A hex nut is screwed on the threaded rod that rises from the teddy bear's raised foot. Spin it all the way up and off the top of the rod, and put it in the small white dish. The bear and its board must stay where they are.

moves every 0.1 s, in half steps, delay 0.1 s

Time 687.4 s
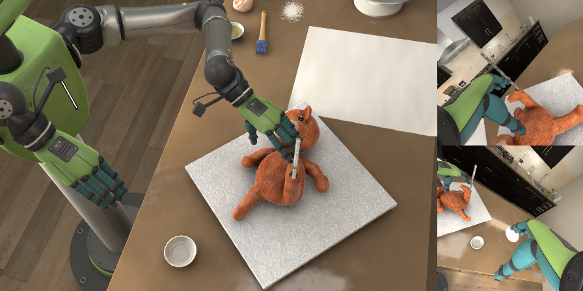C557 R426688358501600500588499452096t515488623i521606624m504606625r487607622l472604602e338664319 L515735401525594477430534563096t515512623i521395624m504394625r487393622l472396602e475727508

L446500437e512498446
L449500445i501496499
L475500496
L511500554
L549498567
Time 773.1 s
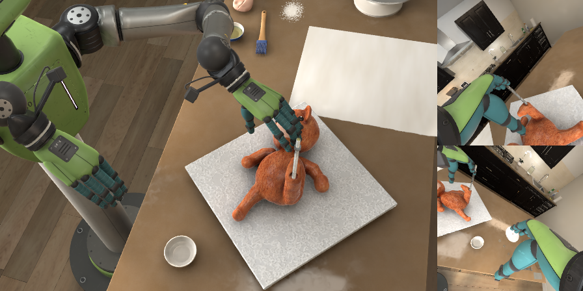C557 R426688358501600500588499452096t515488623i521606624m504606625r487607622l472604602e339664319 L510716394525594477429534562096t515512623i521395624m502397626r487393622l472396602e478720496

L511498554
L550498565
L564502538e494498533
L525502491e501494496
L472498458e506494464
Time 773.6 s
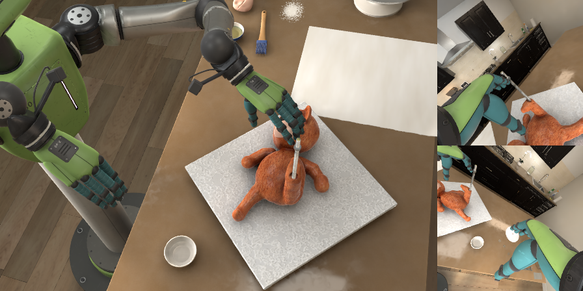C557 R426688358501600500588499452096t515488623i521606624m504606625r487607622l472604602e338664319 L515716401525594477430534563096t515512623i521394624m504393625r488393622l472396602e477720502

L444498438
L448498443
L474500495
L509500553
L549500567
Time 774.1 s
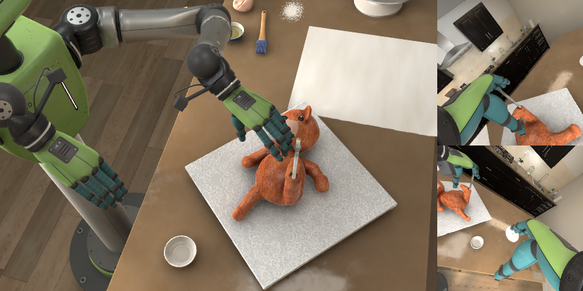C557 R426688357501600500588499452096t515488623i521606624m504606625r487607622l472604602e338664319 L506716392526594478430534563096t515512623i521394624m504394625r488393622l472396602e478719494

L564500538
L526500493
L472500458e506492467
L443500437i502499500
L448498443
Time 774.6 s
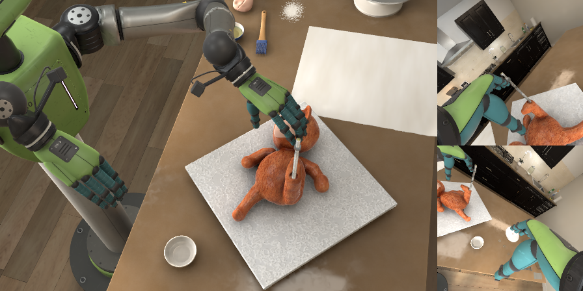C557 R426688358501600500588499452096t515488623i521606624m504606625r487607622l472604602e338664319 L513716398525594477430534562096t515512623i520397625m504394625r488393622l472396602e478720499

L475500496
L510500551
L549500567
L565500541
L526500493
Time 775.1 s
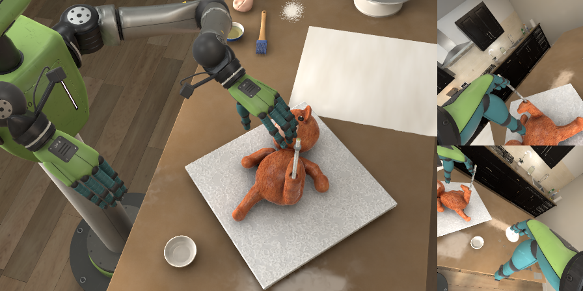C557 R426688358501600500588499452096t515488623i521606624m504606625r487607622l472604602e338664319 L511715400526594477430534562096t515512623i521394624m504394625r488393622l472396602e477720501

L474500456
L444500435e508490448
L446500442i502496499
L475500496
L509500553
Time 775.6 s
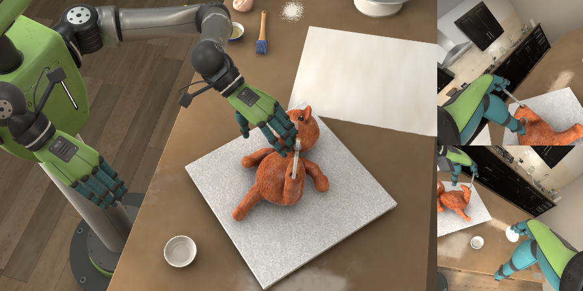C557 R426688358501600500588499452096t515488623i521606624m504606625r487607622l472604602e338664319 L507715391526594477430534562096t515512623i521394624m504394625r487395622l472396602e478719494

L549498567
L565498541
L526500493
L475500457
L444500438i502499500
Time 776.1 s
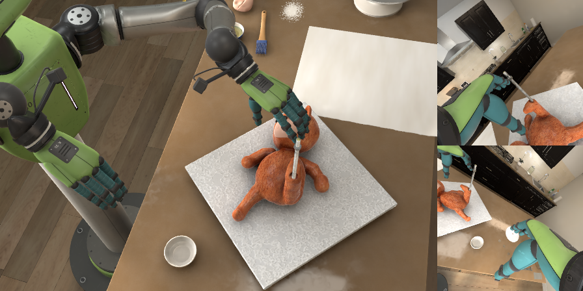C557 R426688358501600500588499452096t515488623i521606624m504606625r487607622l472604602e338664319 L516715400525594477430534562096t515512623i519395624m504393625r488393622l472396602e477720501

L443502437i503495499e506492451
L475502496i501498499
L509500553i500499500
L550500565
L566500539
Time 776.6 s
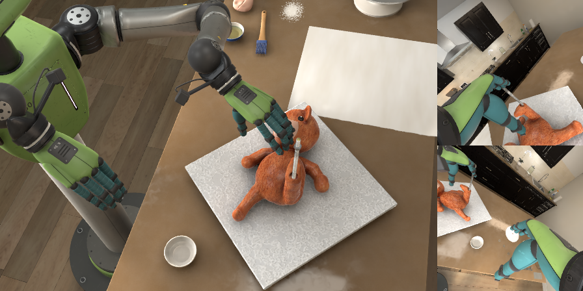C557 R426688358501600500588499452096t515488623i521606624m504606625r487607622l472604602e338664319 L508715396526594477430534562096t515512623i521396625m504394625r488393622l472396602e478719498

L525500491
L472498458
L444498438
L446500442i502496499e506490454
L475502496
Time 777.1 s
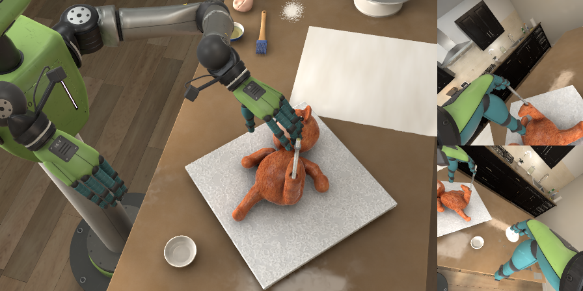C557 R426688358501600500588499452096t515488623i521606624m504606625r487607622l472604602e339664319 L510715394525594477430534562096t515512623i521395624m502397626r487393622l472396602e478720496

L511500554
L549498567i500501500
L566498539
L526500493
L471500456
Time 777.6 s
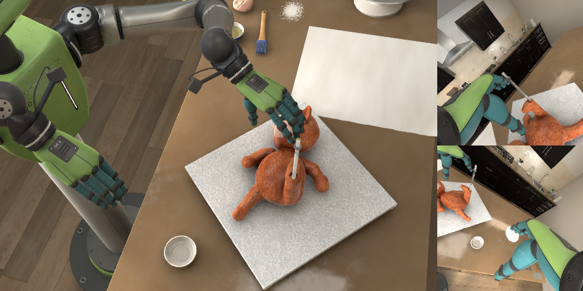C557 R426688358501600500588499452096t515488623i521606624m504606625r487607622l472604602e338664319 L515715401525594477430534563096t515512623i521395624m504393625r488393622l472396602e477720502

L444498438i501499500
L449500445
L477502497i500499500e500496503
L511500554e492498555
L549498567e491502559
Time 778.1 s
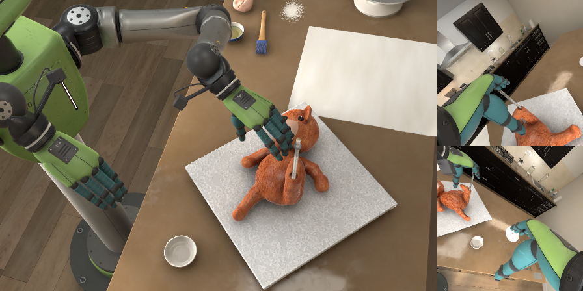C557 R426688357501600500588499452096t515488623i521606624m504606625r487607622l472604602e338664319 L506715392526594477430534563096t515512623i521394624m504394625r488393622l472396602e478719494

L569500542e493502535
L549500518
L518500509
hold
hold
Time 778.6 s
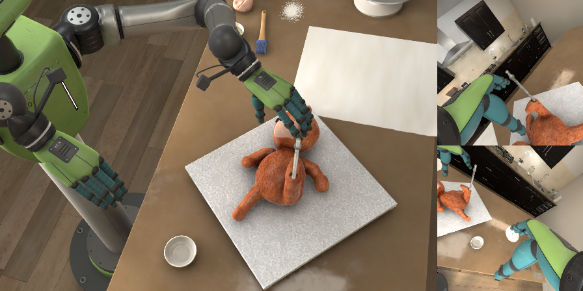C557 R426688358501600500588499452096t515488623i521606624m504606625r487607622l472604602e338664319 L517715402525594477430534563096t515512623i521394624m504393625r488393622l472396602e477719503

L475498473
L453498447
L444498435
L449498445i502496499
L477500497
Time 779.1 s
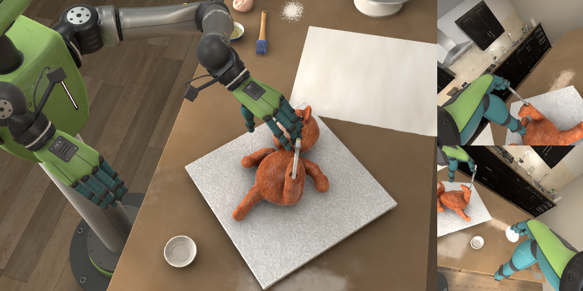C557 R426688358501600500588499452096t515488623i521606624m504606625r487607622l472604602e339664319 L510714394526594477429534562096t515512623i521395624m502397626r487393622l472396602e478719495

L511500554
L549500567
L566500539e494498533
L525502491e501494496
L474500459e506494464
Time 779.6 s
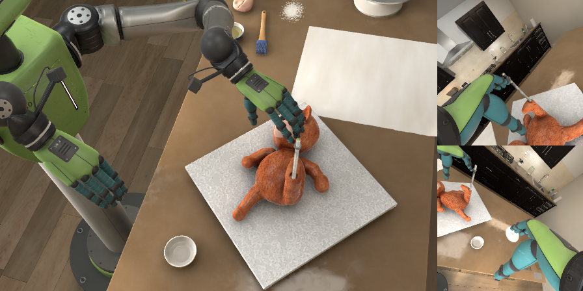C557 R426688358501600500588499452096t515488623i521606624m504606625r487607622l472604602e338664319 L515714401525594477430534563096t515512623i521395625m504393625r488393622l472396602e477719502

L446498437e508494445
L443500437i503495499
L474502495i501498499
L511500554
L549500567i501500500
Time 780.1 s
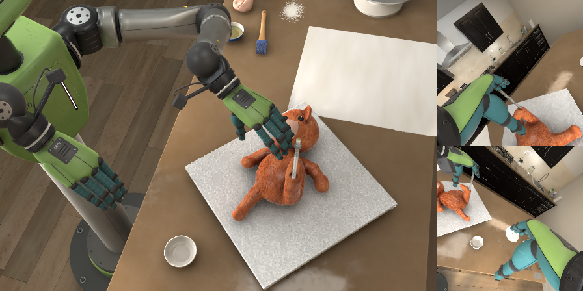C557 R425688357501600500588499452096t515488623i521606624m504606625r487607622l472604602e338664319 L506714392526594477430534563096t515512623i521394624m504394625r488393622l472396602e478719494

L563500537
L525500491
L472500458
L446500437e508490448
L448498443i501496499
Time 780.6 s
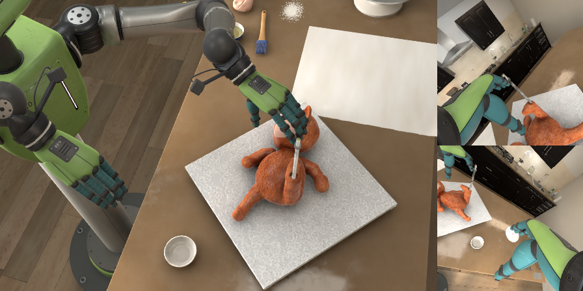C557 R426688358501600500588499452096t515488623i521606624m504606625r487607622l472604602e339664319 L513714397525594477430534562096t515512623i520397625m504394625r488393622l472396602e478720498

L475500496i500499500
L510500551
L549500567
L564500538
L525500491
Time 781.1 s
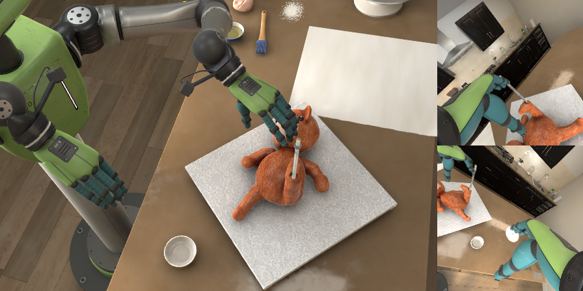C557 R426688358501600500588499452096t515488623i521606624m504606625r487607622l472604602e338664319 L511714400526594477430534563096t515512623i521394624m504394625r488393622l472396602e477719501

L472500458
L443500437
L446500439i503495499e507490452
L474502495
L509500553
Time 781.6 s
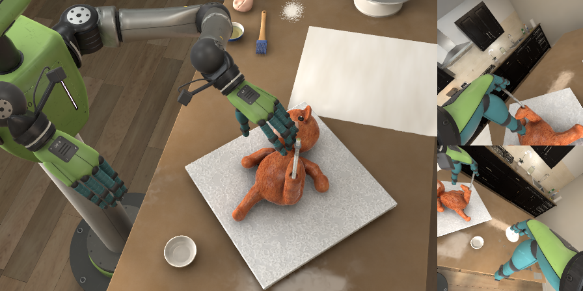C557 R426688358501600500588499452096t515488623i521606624m504606625r487607622l472604602e339664319 L507714391526594477430534562096t515512623i521395624m504394625r487395622l472396602e478718493

L548498566
L564500538
L526500493
L472500458
L444498438
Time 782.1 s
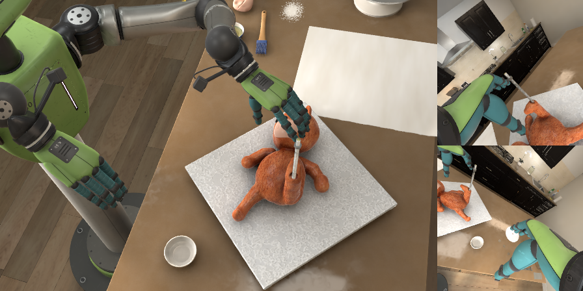C557 R426688358501600500588499452096t515488623i521606624m504606625r487607622l472604602e338664319 L515714400525594477430534563096t515512623i520397625m504393625r488393622l472396602e477719500

L448498443e506490454
L475500496
L510500551
L549500567
L564502538
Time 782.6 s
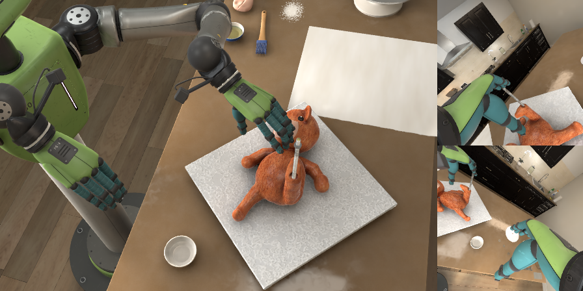C557 R425688357501600500588499452096t515488623i521606624m504606625r487607622l472604602e338664319 L508713396526594477430534562096t515512623i521396625m504394625r488393622l472396602e478719498

L526500493
L472498458
L444498438
L448498443m501500500e506490454
L475502496m503496499
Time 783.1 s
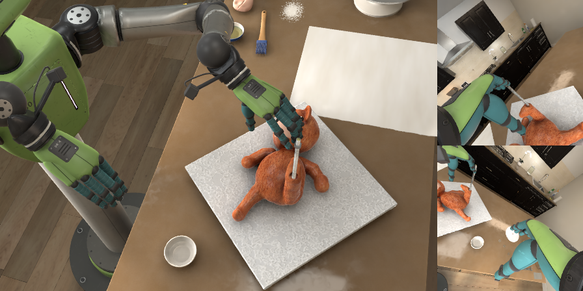C557 R426688358501600500588499452096t515488623i521606624m504606625r487607622l472604602e339664319 L510713394525594477429534562096t515512623i521396625m502397626r487393622l472396602e478719495

L511502554m501499500
L549498567
L564500538m499500500
L526500493
L472500458
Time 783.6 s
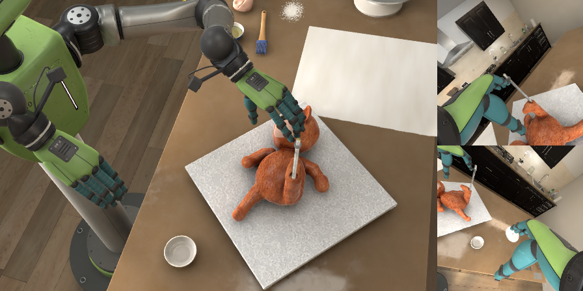C557 R426688358501600500588499452096t515488623i521606624m504606625r487607622l472604602e338664319 L515713401525594477430534563096t515512623i521396625m504393625r488393622l472396602e477719501

L444498438
L449498445e505490455
L477500497m502496500
L511500554m501499500
L548500566
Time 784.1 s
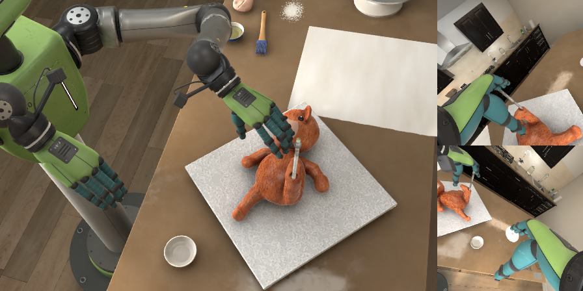C557 R425688357501600500588499452096t515488623i521606624m504606625r487607622l472604602e338664319 L507713392526594477430534563096t515512623i521396625m504394625r488393622l472396602e478718494

L563502537
L525500491
L475498457
L447498438
L448498443e505490455
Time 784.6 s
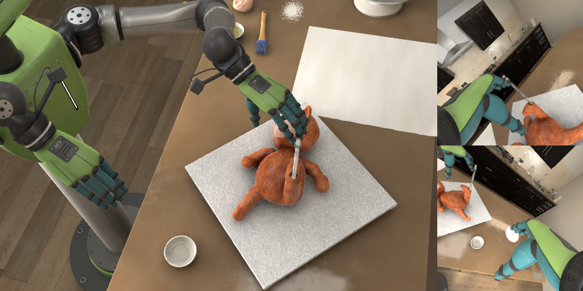C557 R426688358501600500588499452096t515488623i521606624m504606625r487607622l472604602e339664319 L513713397525594477430534563096t515512623i520398625m503394625r488393622l472396602e478719498

L474502495
L512502553
L549498567
L563500540
L526500493
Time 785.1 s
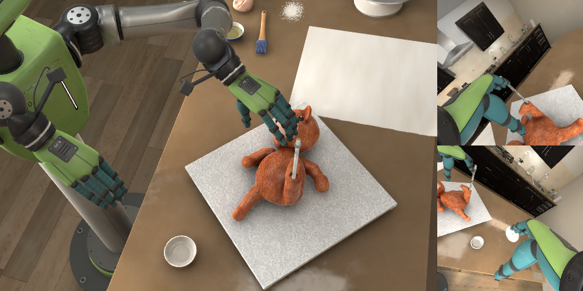C557 R426688358501600500588499452096t515488623i521606624m504606625r487607622l472604602e339664319 L511713400526594477430534563096t515512623i521396625m504394625r488393622l472396602e478719500

L472500458
L446498439
L448498443e506490454
L475500496
L512500553
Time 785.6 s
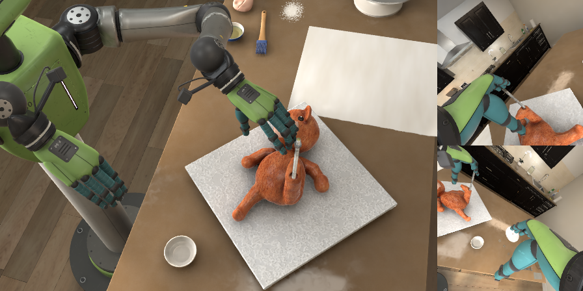C557 R426688358501600500588499452096t515488623i521606624m504606625r487607622l472604602e339664319 L507713391525594477430534562096t515512623i521396625m504394625r487395622l472396602e479718492

L548500566
L564502538
L528500494
L472498458
L444498438
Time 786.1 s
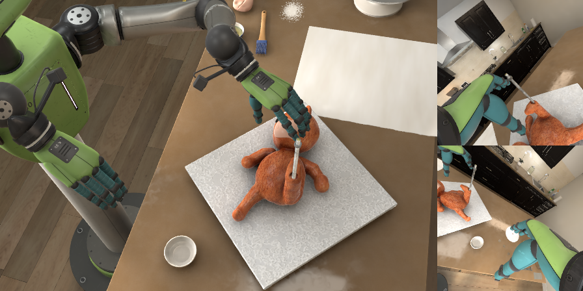C557 R426688358501600500588499452096t515488623i521606624m504606625r487607622l472604602e339664319 L516713400525594477430534563096t515512623i520397625m504394625r488393622l472396602e477719500

L448498443e506490454
L475502496e500494503
L510500551
L549498567
L568500543
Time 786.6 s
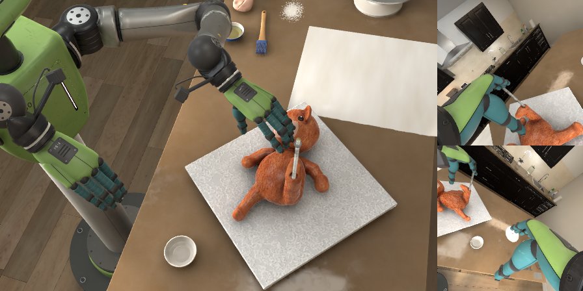C557 R426688357501600500588499452096t515488623i521606624m504606625r487607622l472604602e338664319 L508712396526594477430534563096t515512623i521396625m504394625r488393622l472396602e478718497

L549502518
hold
hold
hold
L477498474
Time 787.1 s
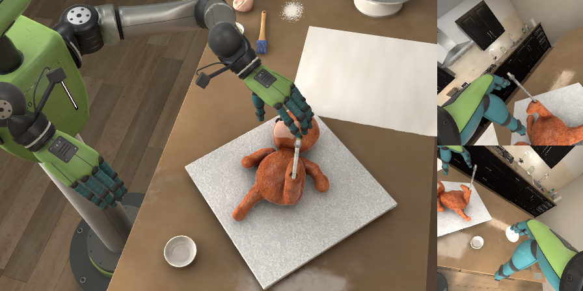C557 R426688358501600500588499452096t515488623i521606624m504606625r487607622l472604602e339664319 L517713402525594477430534563096t515512623i521396625m504394625r488393622l472396602e477719502

L454496448
L443498437
L449500445i502495498e505490455
L477502497
L512500553i500498499
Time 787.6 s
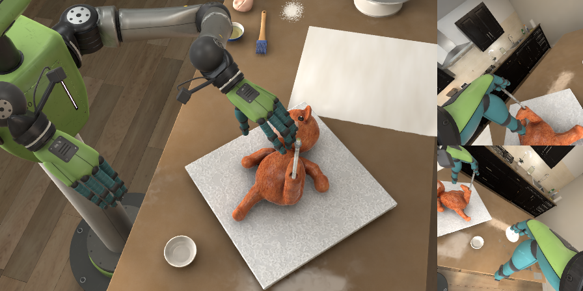C557 R426688358501600500588499452096t515488623i521606624m504606625r487607622l472604602e339664319 L507712391526594477430534562096t515512623i521396625m504394625r487395622l472396602e479718492

L549498567
L565500541
L528500494
L474500456
L446498439
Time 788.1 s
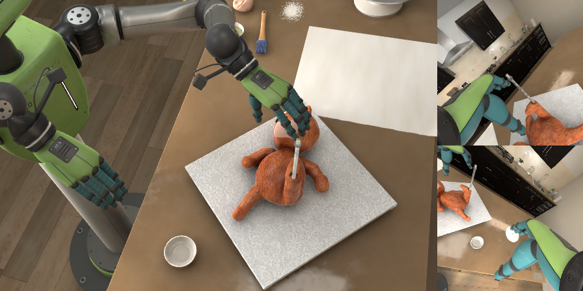C557 R426688358501600500588499452096t515488623i521606624m504606625r487607622l472604602e339664319 L515712400525594477430534563096t515512623i520399626m504394625r488393622l472396602e478719500

L447500445i501494498
L474502495e500494503
L512500553i500496499
L549498567
L566500539
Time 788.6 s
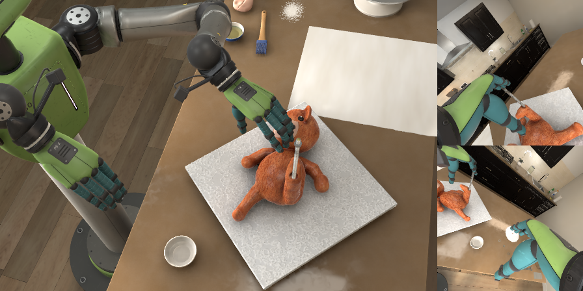C557 R425688357501600500588499452096t515488623i521606624m504606625r487607622l472604602e338664319 L508712396526594477430534563096t515512623i521396625m504394625r488393622l472396602e478718497

L525500491
L472500458
L444500438
L446502439i504495499
L475500496
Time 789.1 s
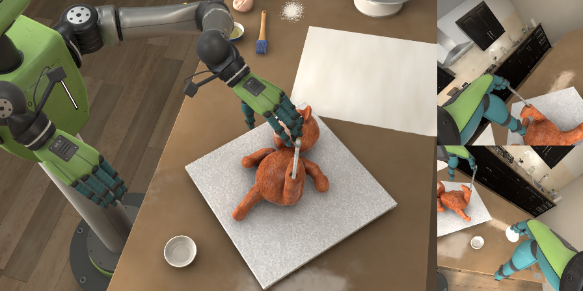C557 R426688358501600500588499452096t515488623i521606624m504606625r487607622l472604602e339664319 L510712394525594477429534562096t515512623i520395624m503397626r488393622l472396602e478718495

L511500554e493498553
L549498567
L564500538i500499500
L526500493
L472500458
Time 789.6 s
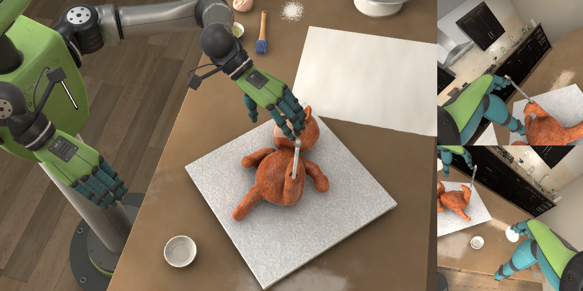C557 R426688358501600500588499452096t515488623i521606624m504606625r487607622l472604602e339664319 L515712401525594477430534563096t515512623i522395624m504394625r488393622l472396602e477718501

L444500438
L448500441i503495499
L474500495i500499500
L511500554
L549500567e493500561
